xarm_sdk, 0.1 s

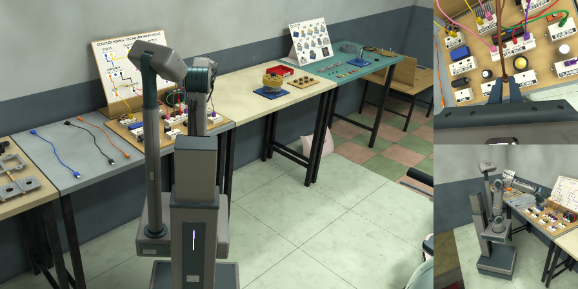R 513 57 1011, 24 36 -90, 49 -85 -21, 12. Base. Camera -1247 -34 1808, 86 -2 -50, 0 -100 4
arm.set_servo_cartesian([513.0, 56.5, 1011.2, -167.1, -22.4, 25.2])
arm.set_gripper_position(94)
base.move(0.0, 0.0, 0.0)

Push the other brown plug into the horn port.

arm.set_servo_cartesian([519.4, 28.5, 971.6, -175.8, -36.0, 36.8])
arm.set_gripper_position(1)
base.move(-0.1, 0.0, 0.0)
